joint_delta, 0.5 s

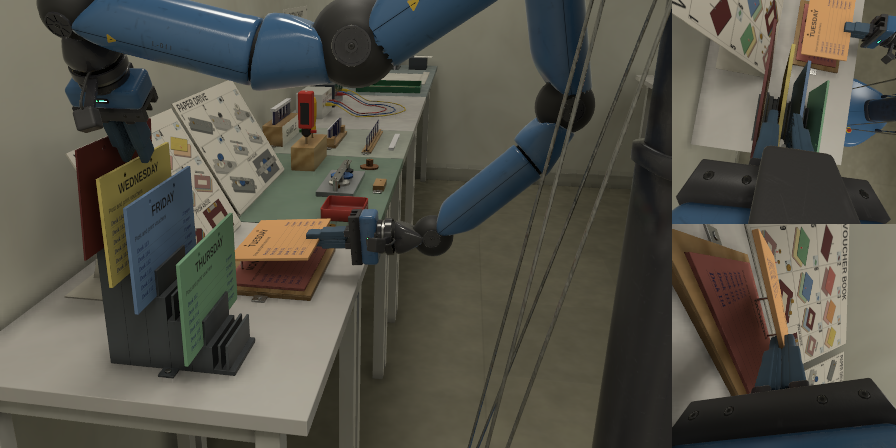R joints 3 -20 68 15 38 79, 421 -269 73, 97 -21 -9, 8 -2 100, 4. L joints -8 48 55 32 -103 -87, 662 14 313, -11 -50 -86, -98 21 0, 16. Torso joints 801. Base. Camera 415 933 533, -3 -94 -34, -100 3 0

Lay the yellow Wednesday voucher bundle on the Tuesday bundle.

R510528455488489508496 L490495478497528494484
